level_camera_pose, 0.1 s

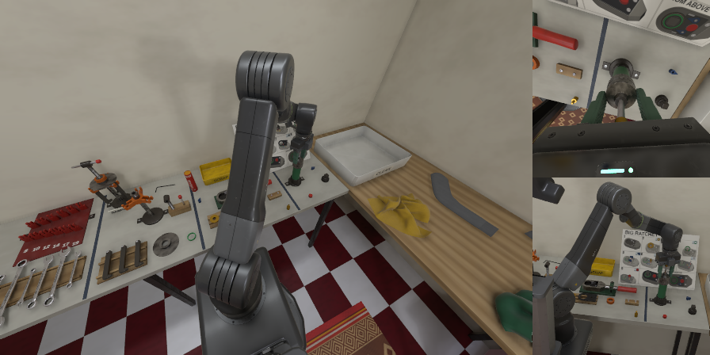R 158 552 652, 0 100 0, 69 0 73, 48. Camera 719, 0 72 69, 100 0 0
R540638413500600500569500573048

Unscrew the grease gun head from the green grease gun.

R540638413500600500528500596036
